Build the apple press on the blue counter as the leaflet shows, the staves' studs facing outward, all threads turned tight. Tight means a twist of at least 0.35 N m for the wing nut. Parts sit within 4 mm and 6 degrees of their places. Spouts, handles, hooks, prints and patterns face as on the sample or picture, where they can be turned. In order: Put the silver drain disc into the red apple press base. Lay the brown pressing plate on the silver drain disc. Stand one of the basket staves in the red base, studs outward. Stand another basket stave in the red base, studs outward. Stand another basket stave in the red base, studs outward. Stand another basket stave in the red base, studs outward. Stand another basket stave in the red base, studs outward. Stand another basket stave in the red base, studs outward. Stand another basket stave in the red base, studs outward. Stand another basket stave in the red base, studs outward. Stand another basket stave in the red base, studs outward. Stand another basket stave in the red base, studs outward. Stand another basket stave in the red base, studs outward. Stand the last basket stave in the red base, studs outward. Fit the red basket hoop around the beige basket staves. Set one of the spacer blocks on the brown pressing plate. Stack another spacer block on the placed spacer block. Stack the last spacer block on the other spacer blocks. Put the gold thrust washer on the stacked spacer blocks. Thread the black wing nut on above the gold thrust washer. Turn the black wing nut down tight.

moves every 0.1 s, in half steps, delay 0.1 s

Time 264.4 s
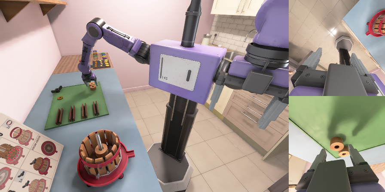C534 R390644500496593538401500489073e435526453 L556553309500600500419500559094e636521322

R500542500500500500492
R500524500
R502512499
hold
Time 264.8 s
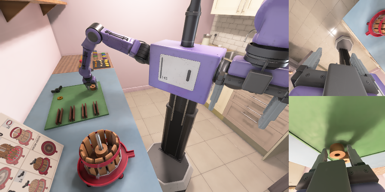C534 R390649500496593538401500489065e433530453 L556553309500600500419500559094e636521322

hold
R500500500500500500460
R500500500500500500460
R500500500500500500490
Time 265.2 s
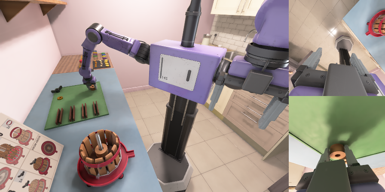C534 R390649500496593538401500489048e433530453 L556553309500600500419500559094e636521322

R500500500500500500490
R500500500500500500490
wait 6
R503500501
hold
hold
hold
R505474493
R510450481
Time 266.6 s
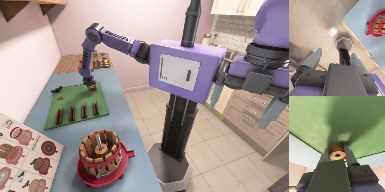C534 R390649500496593538401500489048e433530453 L556553309500600500419500559094e636521322

R522432449500498500500
R535434416
R545442389500496500500
R550452377
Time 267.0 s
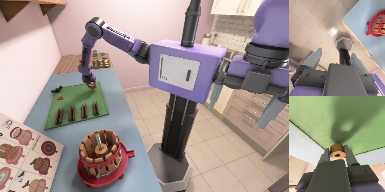C534 R394639491495593537401500488048e439518444 L556553309500600500419500559094e636521322

R551458375499496498500
R553462374
R553460374499496498500
R553460374
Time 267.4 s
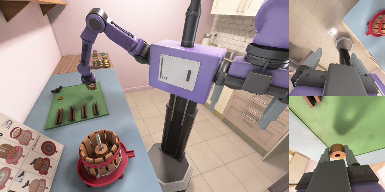C534 R402632471494593537401500486048e448510429 L556553309500600500419500559094e636521322

R552460372500496500500
R552460372501496497500
R552462372
R553462374499496498500
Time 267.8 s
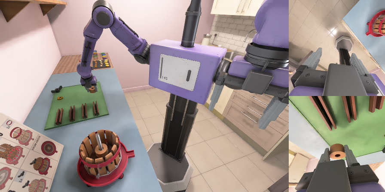C534 R409626453493592537401499484048e457505420 L557553309500600500419500559094e636521322

R553462374
R552460372499496498500e583478456
R552460372
R552460372499496498500
